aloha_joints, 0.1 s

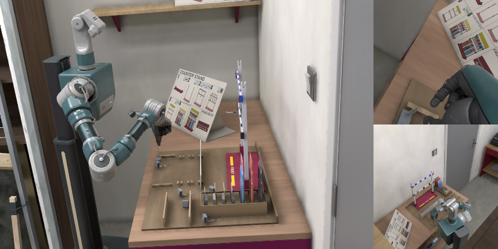R joints 42 37 -49 127 83 -81 -27, 339 17 104, -4 5 -100, -17 98 5, 6, tips 15 32 124, 16 62 125, 6 44 74, -10 40 66, -22 39 60. Torso joints 664. Base. Camera 1059 -1730 903, -30 88 -36, 95 29 -8
[0.733, 0.646, -0.860, 2.209, 1.440, -1.413, -0.465, 0.06, 0.015, 0.032, 0.124, 0.016, 0.062, 0.125, 0.006, 0.044, 0.074, -0.010, 0.040, 0.066, -0.022, 0.039, 0.060, 0.664, 0.000, 0.000, 0.000]

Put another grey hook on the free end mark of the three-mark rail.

[0.727, 0.640, -0.891, 2.227, 1.422, -1.423, -0.512, 0.06, 0.015, 0.032, 0.125, 0.016, 0.062, 0.125, 0.006, 0.044, 0.074, -0.010, 0.040, 0.066, -0.021, 0.039, 0.060, 0.664, 0.000, 0.000, 0.000]
